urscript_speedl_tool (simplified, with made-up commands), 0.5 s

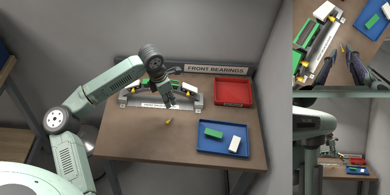R 57 852 688, 26 96 3, 39 -7 -92, 26. Camera 1837, -3 77 64, 100 4 0

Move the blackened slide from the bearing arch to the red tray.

speedl(in_tool([0.091, -0.098, -0.065, -0.17, 0.35, 0.53]), a=5)
rq_move(199)
